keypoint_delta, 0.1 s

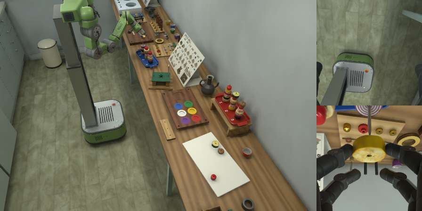R -133 1081 1982, 53 82 23, -40 0 92, 37, tips 18 -26 147, 18 27 147, -18 22 145, -18 -20 145. L -715 1133 2478, 0 100 0, 93 0 36, 126, tips 18 74 147, 18 -74 147, -18 -74 147, -18 74 147. Base. Camera 2141, 0 71 70, 100 0 0

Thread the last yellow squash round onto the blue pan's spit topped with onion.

R500503501493500513505500485t500504499i500494499m500500500r500501500 L500500500 B500500500
